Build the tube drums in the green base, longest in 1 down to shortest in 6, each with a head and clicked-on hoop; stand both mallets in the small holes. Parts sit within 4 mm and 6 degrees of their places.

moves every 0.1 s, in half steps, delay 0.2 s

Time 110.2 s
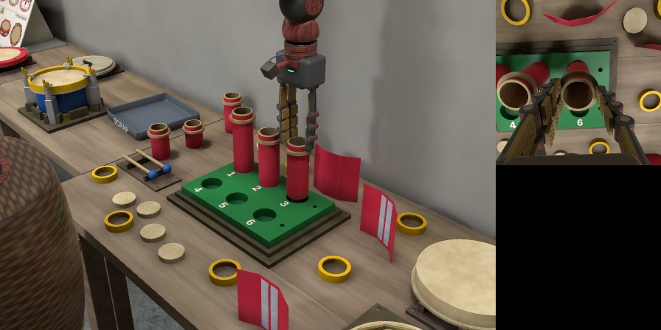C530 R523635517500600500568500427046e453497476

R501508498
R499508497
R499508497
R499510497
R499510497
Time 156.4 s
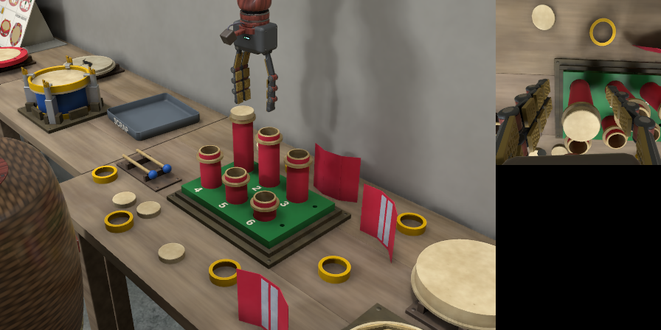C530 R505635562499600499573500432075e444505500

R574588501503508497500
R569590493503508497500
R555590489
R540584489501504498500
R524564491
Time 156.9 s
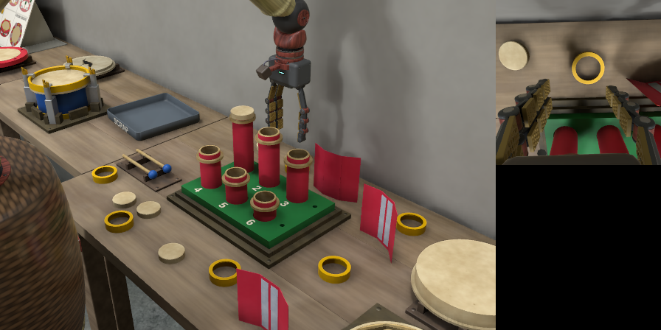C530 R523658564499600500569501427075e458530505

R509542493
R502514496
hold
hold
hold
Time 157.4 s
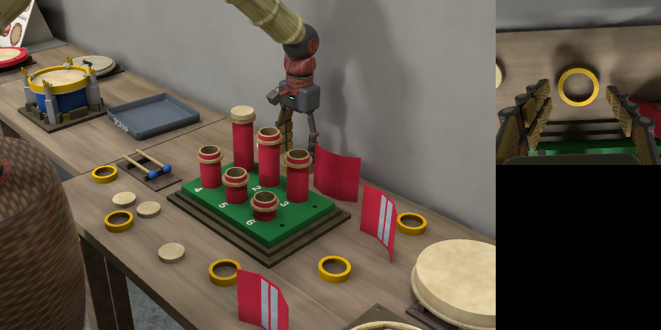C530 R526668563500600500568500427075e461538505

hold
R499506497
R499514497
R497524497
R499528497
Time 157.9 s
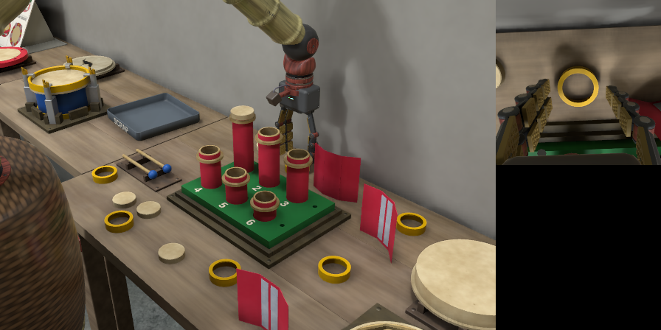C530 R526670563500600500568500427075e461540506

R498526495
R499516497501500498477
R499506497
R499502497
R500498496502500501500
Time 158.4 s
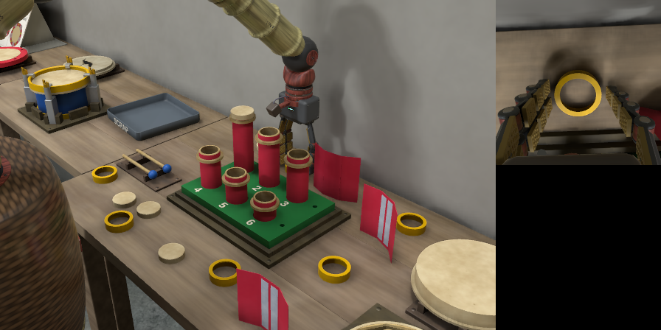C530 R526676563500600500568500427075e462544506

hold
R499496497
hold
hold
hold
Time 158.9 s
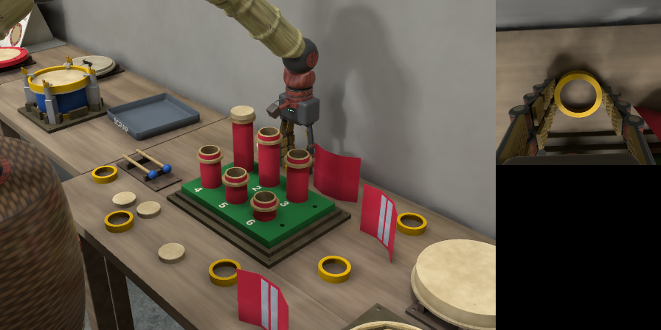C530 R526676563500600500568500427060e462544506

hold
R499484497
R497468497
R497438497
R494416493
R491396492
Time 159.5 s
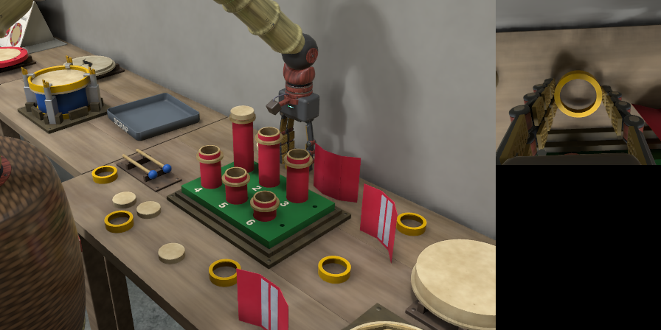C530 R526671563500600500568500427060e461539505

R485390489
R477390488
R471392487
R461396483
R453400477
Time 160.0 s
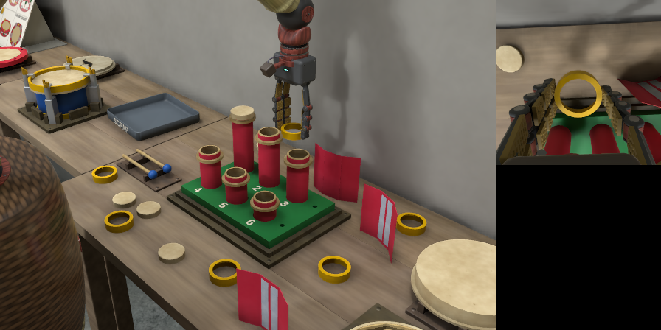C530 R521646561500600501568500427060e455518501

R438408471
R429418467
R418434462
R413452460
R420482463
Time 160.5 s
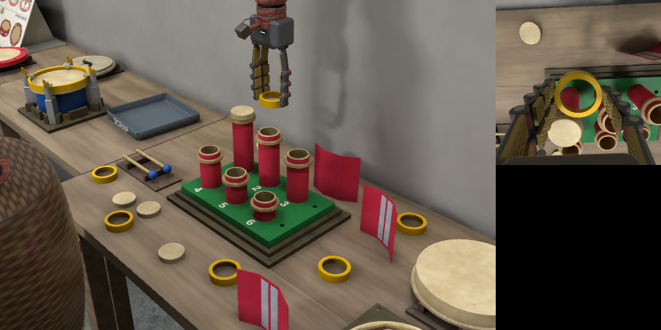C530 R506624555501600501568500427060e442496493

R437510470
R462526481
R484524491
R497512497
R498504495
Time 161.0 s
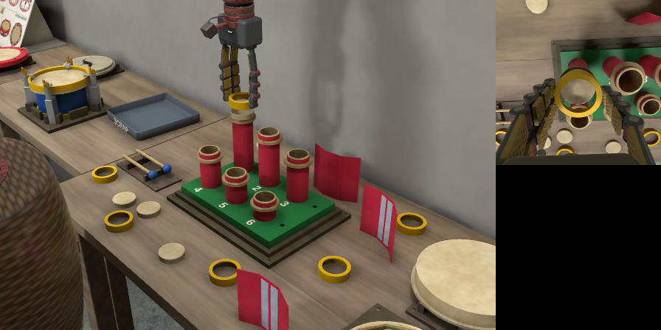C530 R493626549500600500568500427060e435490490

hold
hold
hold
hold
hold
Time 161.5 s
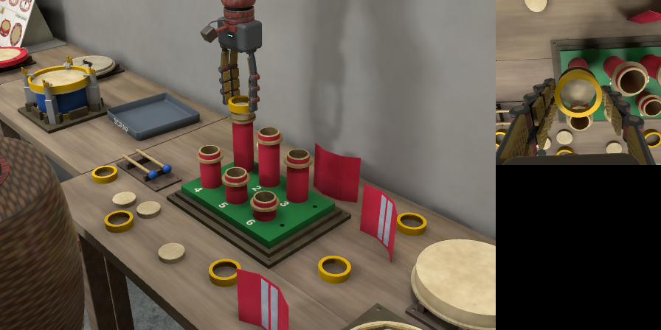C530 R493627549500600500568500427060e435490490

R499502497
R499506497
R499508497
R499508497
R499508497
